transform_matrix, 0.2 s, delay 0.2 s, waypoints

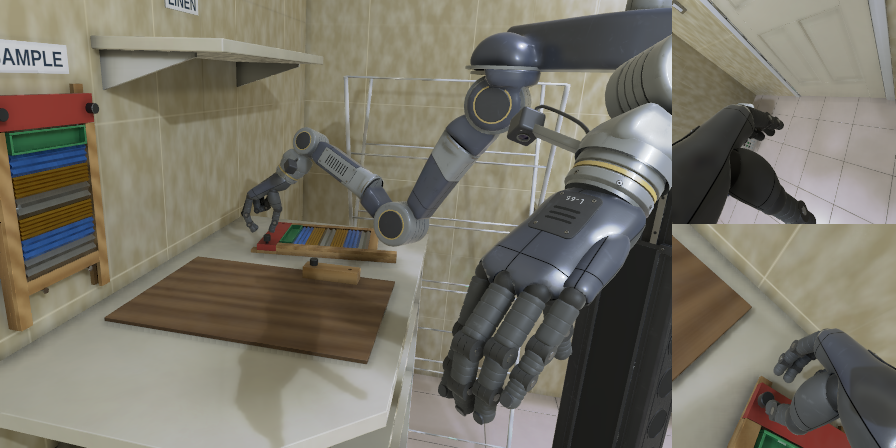R 346 -665 67, 0 0 -100, 79 -62 0, 28, tips 15 25 124, 24 68 125, 7 67 125, -10 43 59, -22 41 53. L 522 218 221, 0 0 -100, -100 0 0, 96, tips 15 12 123, 21 -106 124, 4 -106 125, -13 -107 122, -28 -104 102. Base. Camera 817 430 426, -51 -81 -28, -85 52 4
right matrix: 0.617 0.787 0.004 0.346 0.787 -0.617 0.001 -0.665 0.003 0.002 -1.000 0.067; gripper: 0.028; thumb: 0.015 0.025 0.124; index: 0.024 0.068 0.125; middle: 0.007 0.067 0.125; ring: -0.010 0.043 0.059; little: -0.022 0.041 0.053
left matrix: 0.000 -1.000 -0.002 0.522 -1.000 0.000 -0.001 0.218 0.001 0.002 -1.000 0.221; gripper: 0.096; thumb: 0.015 0.012 0.123; index: 0.021 -0.106 0.124; middle: 0.004 -0.106 0.125; ring: -0.013 -0.107 0.122; little: -0.028 -0.104 0.102
base: 0.000 0.000 0.000

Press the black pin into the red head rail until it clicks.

right matrix: 0.617 0.787 0.003 0.353 0.787 -0.617 0.001 -0.671 0.003 0.002 -1.000 0.051; gripper: 0.029; index: 0.024 0.069 0.125; middle: 0.007 0.068 0.125; ring: -0.010 0.040 0.064; little: -0.021 0.039 0.057
left matrix: 0.000 -1.000 -0.002 0.522 -1.000 0.000 -0.001 0.217 0.001 0.002 -1.000 0.221
